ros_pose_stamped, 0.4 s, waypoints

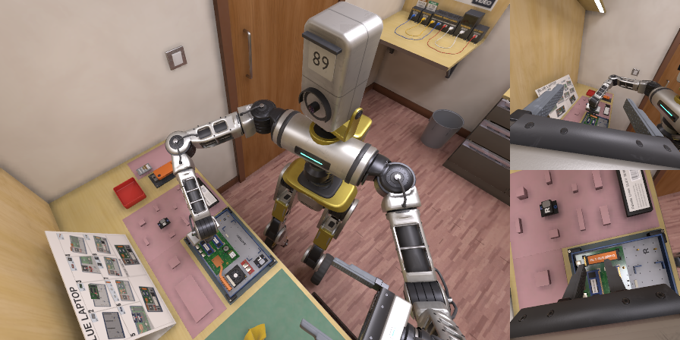R 410 -255 67, -9 -41 -91, -98 20 0, 34. L 453 205 530, 5 -100 -7, -100 -4 -3, 110. Base. Camera 596 182 1020, -46 -38 -80, -61 79 -3
right_pose: {position: {x: 0.4104, y: -0.2550, z: 0.0670}, orientation: {x: 0.616, y: -0.757, z: 0.136, w: 0.167}}
right_gripper: {position: 0.0339}
left_pose: {position: {x: 0.4530, y: 0.2046, z: 0.5302}, orientation: {x: 0.520, y: -0.514, z: 0.501, w: 0.463}}
left_gripper: {position: 0.1100}
base: {forward: 0.0000, left: 0.0000, turn_left: 0.000}

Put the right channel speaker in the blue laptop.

right_pose: {position: {x: 0.4571, y: -0.4108, z: 0.0664}, orientation: {x: 0.611, y: -0.759, z: 0.141, w: 0.173}}
